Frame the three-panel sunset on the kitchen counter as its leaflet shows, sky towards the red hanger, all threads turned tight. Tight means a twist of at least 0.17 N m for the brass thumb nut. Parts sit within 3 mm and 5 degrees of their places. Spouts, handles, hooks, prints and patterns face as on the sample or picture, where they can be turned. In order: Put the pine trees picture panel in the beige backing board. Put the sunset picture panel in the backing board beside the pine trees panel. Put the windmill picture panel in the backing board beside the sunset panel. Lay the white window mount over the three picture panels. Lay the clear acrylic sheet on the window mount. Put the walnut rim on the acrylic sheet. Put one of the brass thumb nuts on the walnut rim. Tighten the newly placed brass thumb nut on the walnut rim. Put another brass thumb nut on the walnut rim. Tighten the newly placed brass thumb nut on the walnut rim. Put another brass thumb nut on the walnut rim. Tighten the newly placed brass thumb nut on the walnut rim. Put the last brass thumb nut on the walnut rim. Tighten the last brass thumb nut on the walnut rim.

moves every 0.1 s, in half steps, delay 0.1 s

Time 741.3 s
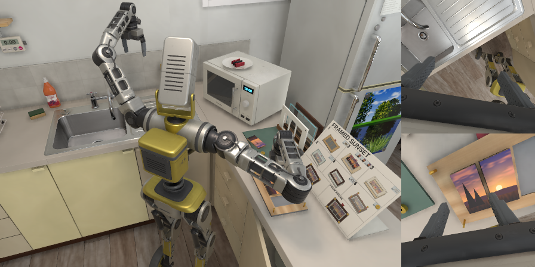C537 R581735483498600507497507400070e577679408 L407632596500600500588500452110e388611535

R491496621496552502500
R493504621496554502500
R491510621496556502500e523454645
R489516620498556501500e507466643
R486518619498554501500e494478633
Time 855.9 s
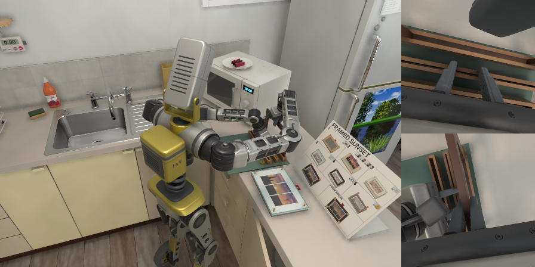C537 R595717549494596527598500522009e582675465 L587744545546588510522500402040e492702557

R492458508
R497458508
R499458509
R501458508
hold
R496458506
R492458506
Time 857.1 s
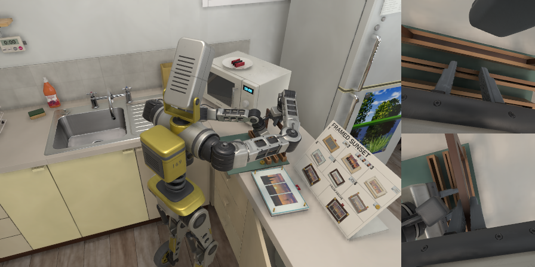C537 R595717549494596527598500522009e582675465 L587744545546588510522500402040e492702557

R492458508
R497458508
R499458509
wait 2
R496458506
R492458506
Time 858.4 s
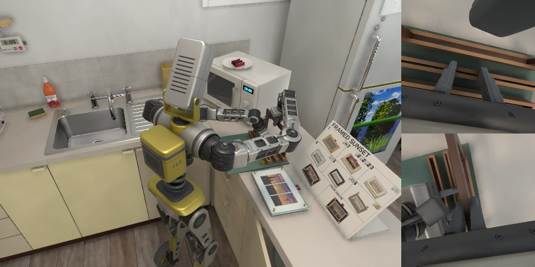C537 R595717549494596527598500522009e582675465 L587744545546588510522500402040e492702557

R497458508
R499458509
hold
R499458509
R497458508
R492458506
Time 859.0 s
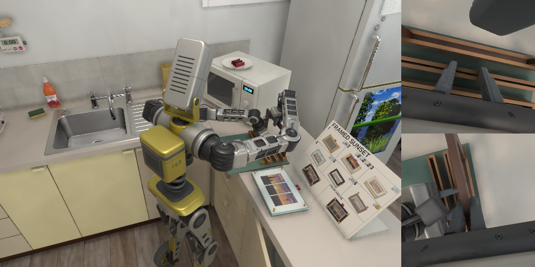C537 R595717549493596527597500522009e582675465 L587744545547588511522500402040e492702557

R487458506
R485458504
hold
hold
R490460507
R492460508
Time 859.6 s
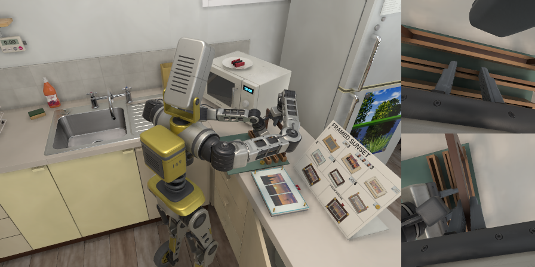C537 R595717549494596527598500522009e582675465 L587744545546588510522500402040e492702557

R497458508
R499458509
hold
R499458509
R497458508
R492458508
R492458506
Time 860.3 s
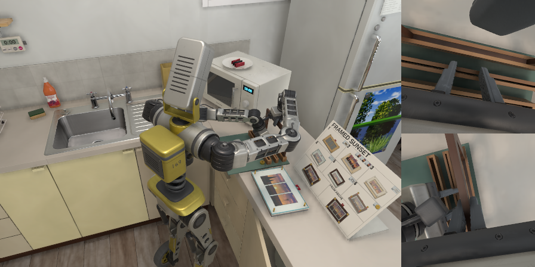C537 R595717549494596527597500522009e582675465 L587744545547588511522500402040e492702557

hold
hold
R489460505
R485460504
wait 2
R488460507
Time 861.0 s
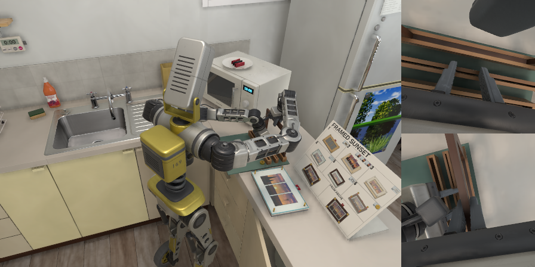C537 R595717549494596527598500522009e582675465 L587744545546588510522500402040e492702557

R492460508
R497460508
R499460509
R500460511
R499460509
R497460508
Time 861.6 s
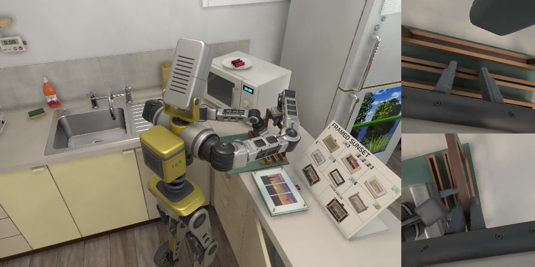C537 R595717549494596527598500522009e582675465 L587744545547588511522500402040e492702557

R492460506
R487460506
R485460504
hold
hold
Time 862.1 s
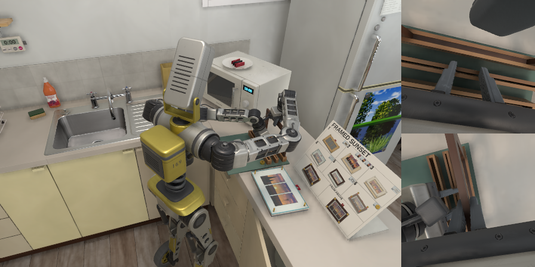C537 R595717549494596527598500522009e582675465 L587744545546588510522500402040e492702557

R488460507
R492460508
R497460508
R499460509
hold
R499460509
R497460508
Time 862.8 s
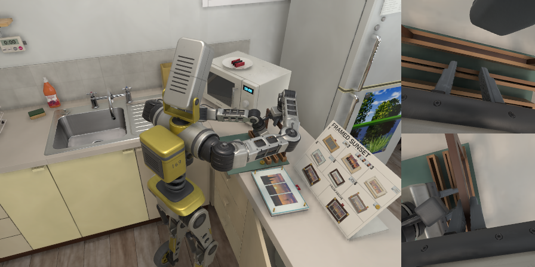C537 R595717549494596527598500522009e582675465 L587744545547588511522500402040e492702557

R492460508
R487460506
R485460504
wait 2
R488460507
R492460508
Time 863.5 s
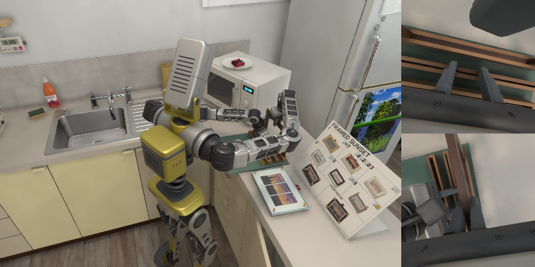C537 R595717549494596527598500522009e582675465 L587744545546588510522500402040e492702557

R498460510
R500460511
hold
R499460509
R496460506
R492460506
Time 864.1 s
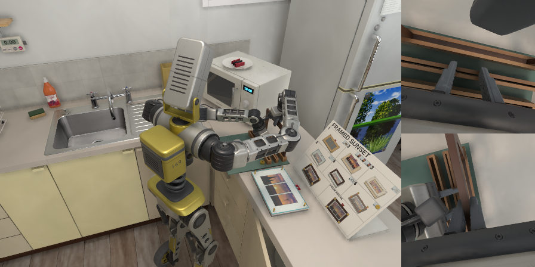C537 R595717549494596527597500522009e582675465 L587744545547588511522500402040e492702557

R487460506
R485460504
hold
hold
R488460507
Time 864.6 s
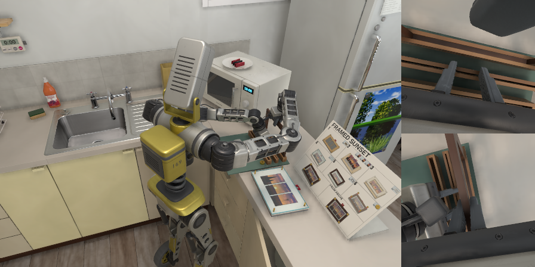C537 R595717549494596527598500522009e582675465 L587744545546588510522500402040e492702557

R492460508
R497460508
R499460509
R500460511
R499460509
R497460508
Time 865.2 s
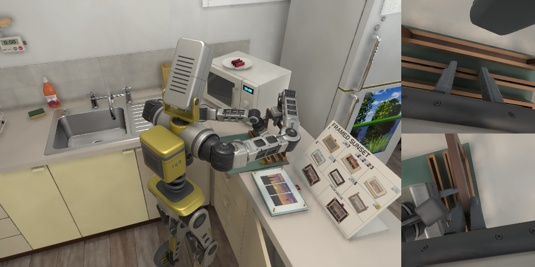C537 R595717549494596527597500522009e582675465 L587744545547588511522500402040e492702557

R492460506
R487460506
R485460504
hold
hold
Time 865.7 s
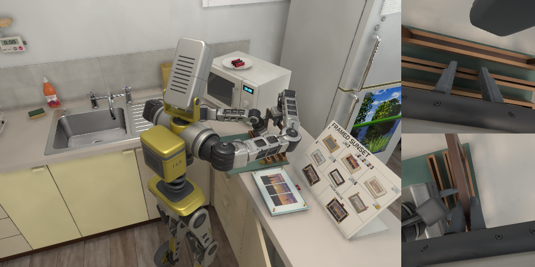C537 R595717549494596527598500522009e582675465 L587744545546588510522500402040e492702557

R488460507
R492460508
R497460508
R499460509
R500460511
hold
R495460509
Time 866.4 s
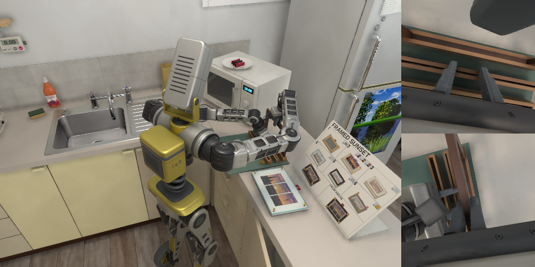C537 R595717549494596527598500522009e582675465 L587744545547588511522500402040e492702557

R492460506
hold
hold
R487460506
R485460504
hold
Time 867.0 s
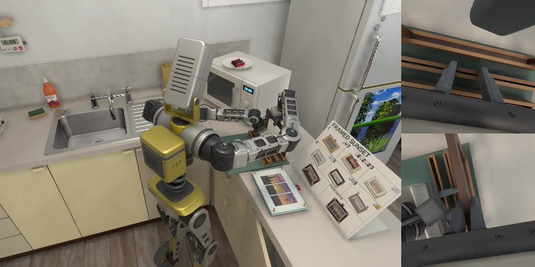C537 R595717549494596527598500522009e582675465 L587744545546588511522500402040e492702557

hold
R488460507
R492460508
R497460508
R499460509
R500460511
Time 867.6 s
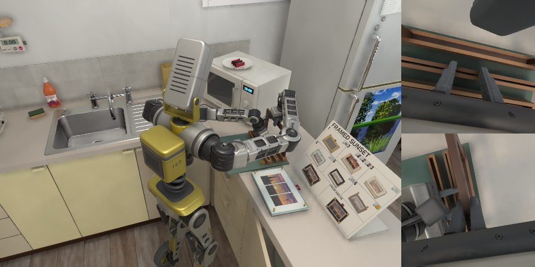C537 R595717549494596527598500522009e582675465 L587744545546588510522500402040e492702557

hold
R495460509
R492460506
R487460506
R485460504
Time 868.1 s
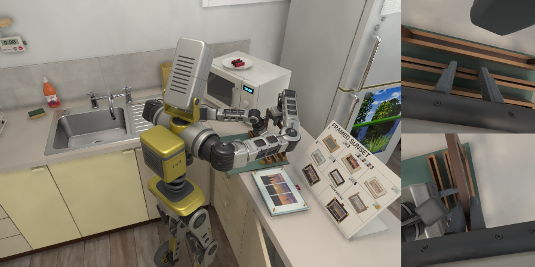C537 R595717549494596526597500522009e582675465 L587744545547588511522500402040e492702557

hold
hold
R488460507
R492460508
R495460509
R499460509
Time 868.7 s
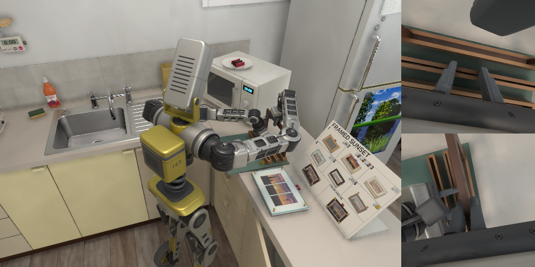C537 R595717549494596526598500522009e582675465 L587744545546588510522500402040e492702557

R500460511
hold
R495460509
R492460506
R487460506
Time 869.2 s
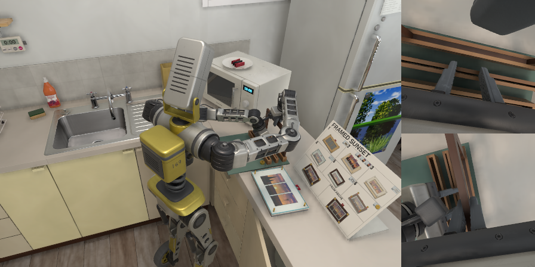C537 R596717549494596526597500522009e582675465 L587744545547588511522500402040e492702557

R485460504
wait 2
R488460507
R492460508
R496460511
R500460511
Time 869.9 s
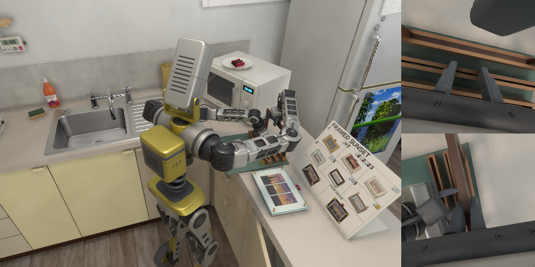C537 R595717549494596526598500522009e582675465 L587744545546588510522500402040e492702557

hold
hold
R495460509
R492460506
R487460506
R485460504
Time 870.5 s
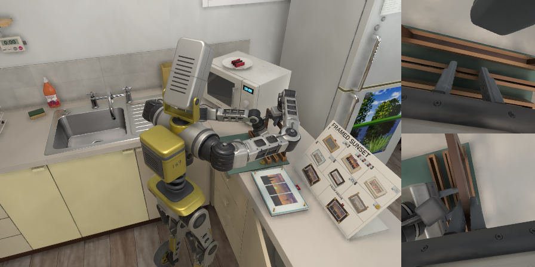C537 R596717549494596526598500522009e582675465 L587744545547588511522500402040e492702557

hold
hold
R488462507
R492462508
R496462511
R500462511
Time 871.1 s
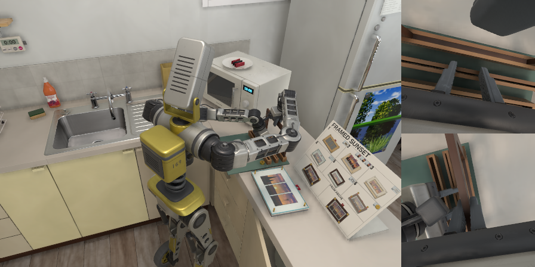C537 R595717548494596526598500522009e582675465 L587744545546588510522500402040e492702557

hold
hold
R495462509
R492462508
R487462506
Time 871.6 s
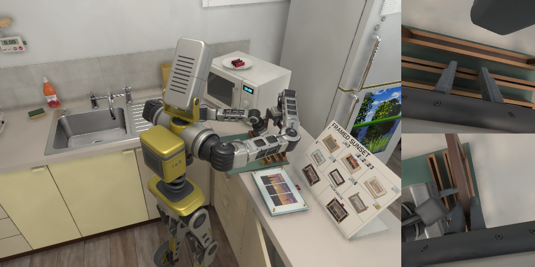C537 R595717549494596526598500522009e582675465 L587744545547588511522500402040e492702557

R485462504
R483462505
hold
R488462507
R493462509
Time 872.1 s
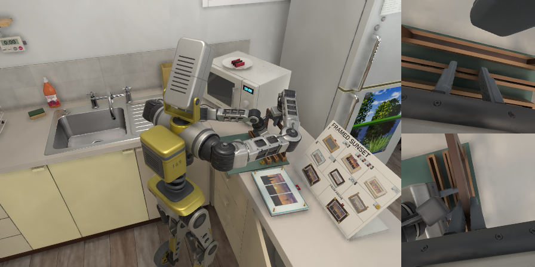C537 R595716548494596526598500522009e582675465 L587744545546588510522500402040e492702557

R496462511
R500462511
hold
hold
R495462509
R492462508
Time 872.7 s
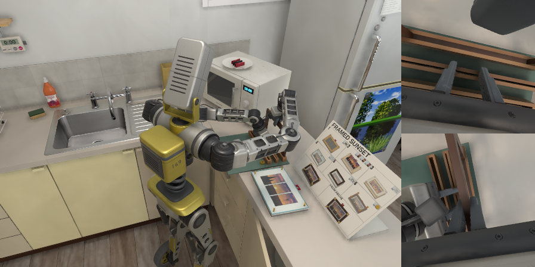C537 R595716549494596526598500522009e582675465 L587744545547588511522500402040e492702557

hold
hold
R488458507
R485458506
R485456506
L495548509
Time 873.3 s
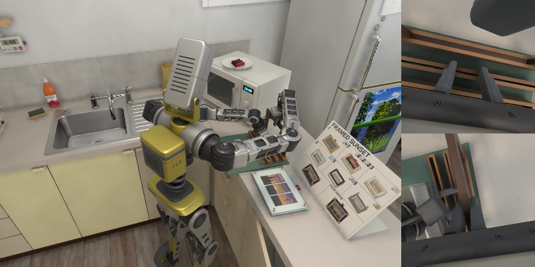C537 R595716549494596526598500522009e582675465 L587744545546588510522500402040e492702557

R488458507
R492458508
R495458509 L495550509
R498456510
hold
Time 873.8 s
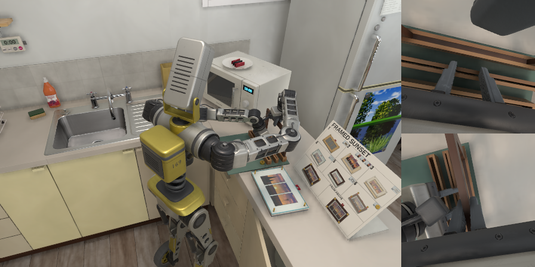C537 R595716549494596526598500522009e582675465 L587744545546588510522500402040e492702557

hold
R495456509
R492456508
R488456507
R485456506 L495550509
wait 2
R488458507
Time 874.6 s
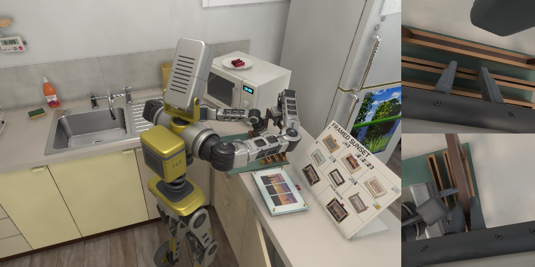C537 R595716549494596526598500522009e582675465 L587744545546588510522500402040e492702557

R492458508
R495456509
R498456510
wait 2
R494456507
R492456506
R487456506
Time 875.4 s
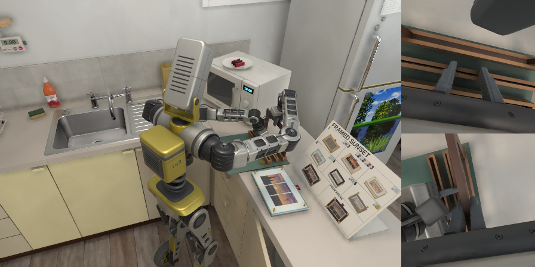C537 R596716549494596526598500522009e582675465 L587744545546588511522500402040e492702557

R485456506
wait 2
R488458507
R492458508
R495456509
R497456508
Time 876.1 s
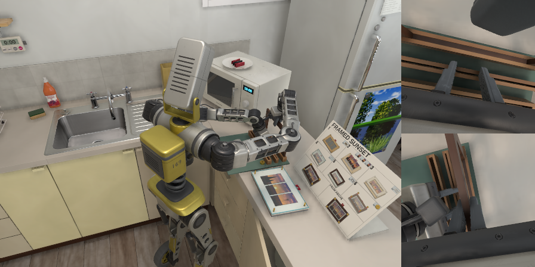C537 R595716549494596526598500522009e582675465 L587744545546588510522500402040e492702557

R498456510
hold
R494456507
R492456506
R487456506
R485456506
hold
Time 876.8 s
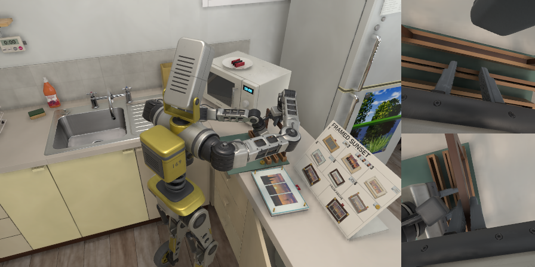C537 R595716549494596526598500522009e582675465 L587744545546588510522500402040e492702557

hold
R488458507
R492458508
R495458509
R497458508
R498458510
hold
R495458509
R492458506
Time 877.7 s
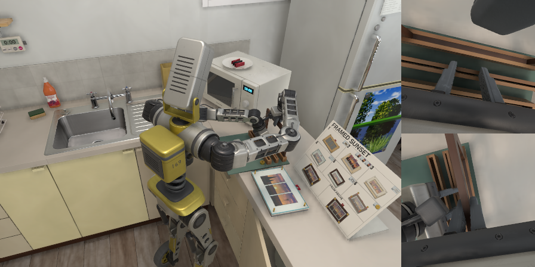C537 R596716549494596526598500522009e582675465 L587744545547588511522500402040e492702557

R487458506
R485458506
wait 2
R488458507
R492458508
R495458509
R497458508
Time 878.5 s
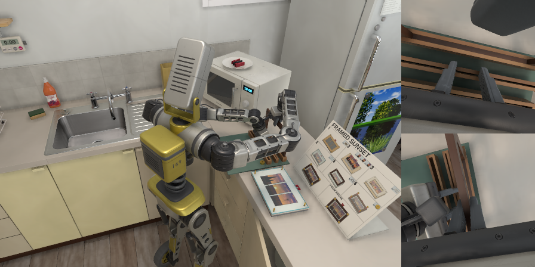C537 R596716549494596526598500522009e582675465 L587744545546588510522500402040e492702557

R498458510
hold
R495458509
R492458508
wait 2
R488458507
R485458506
hold
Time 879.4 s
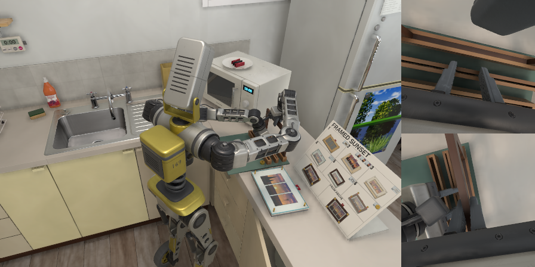C537 R595716549494596526598500522009e582675465 L587744545546588511522500402040e492702557

hold
R488458507
R492458508
R495458509
R498458510
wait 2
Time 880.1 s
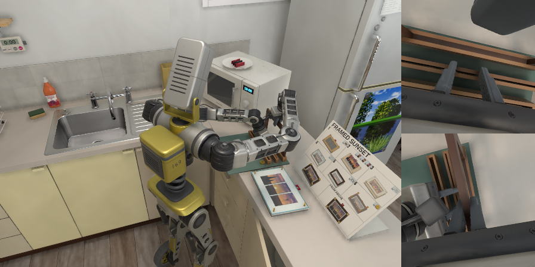C537 R596716549494596526598500522009e582675465 L587744545547588511522500402040e492702557

R495458509
R492458506
R487458506
R485458506
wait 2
R488458507
R492458508
R495458509
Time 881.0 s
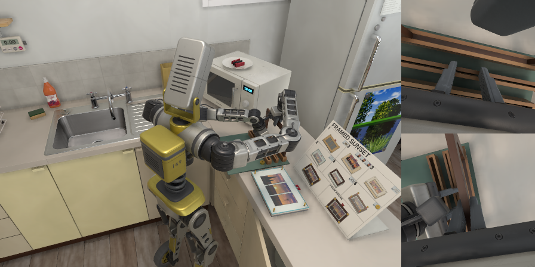C537 R595716549494596526598500522009e582675465 L587744545546588510522500402040e492702557

R497458508
R498458510
hold
R495458509
R492458506
R487458506
R485458506
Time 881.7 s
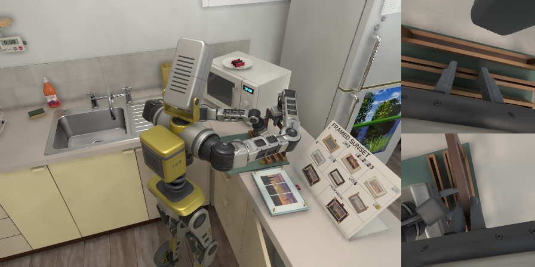C537 R595716549494596526598500522009e582675465 L587744545546588510522500402040e492702557

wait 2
R488458507
R492458508
R495458509
R497458508
R498458510
hold
R495458509
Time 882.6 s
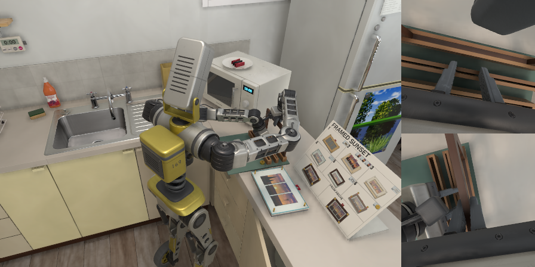C537 R596716549494596526598500522009e582675465 L587744545547588511522500402040e492702557

R492458506
R487458506
R485458506
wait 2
R488458507
R492458508
R495458509
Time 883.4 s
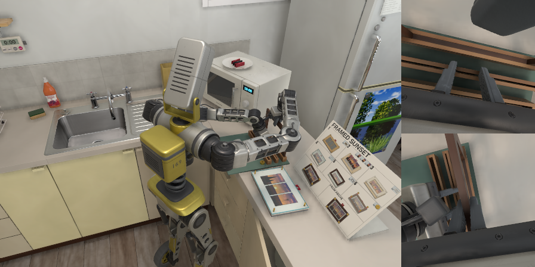C537 R596716549494596526598500522009e582675465 L587744545546588510522500402040e492702557

R497458508
R498458510
hold
R495458509
R492458506
R487458506
R485458506
